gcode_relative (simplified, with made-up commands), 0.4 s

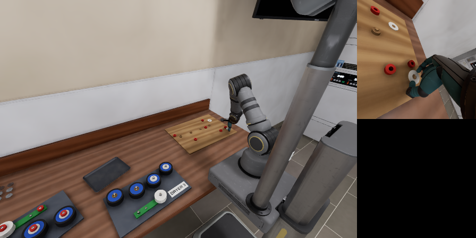R 422 -275 851, 0 0 -100, 64 -77 0, 17, tips 14 18 91, 14 59 92, 5 36 58. Base. Camera -183 633 1540, 69 -51 -51, -58 -81 3

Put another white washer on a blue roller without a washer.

G91 G1 X-0.3 Y72.5 Z18.9 A0.2 B0.2 C6.6 S1.7
M100 (thumb) -0.5 1.4 -0.1
M100 (middle) 0.0 0.1 -1.7
